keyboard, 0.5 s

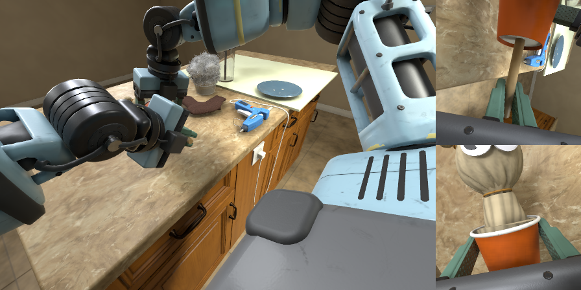R -153 244 425, -28 96 2, 78 21 59, 79. L -63 237 329, 37 61 70, 46 -77 44, 11. Camera 362, 0 61 79, 100 0 0

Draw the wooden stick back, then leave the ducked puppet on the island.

R> x3 L> d22 r2 s27 x4
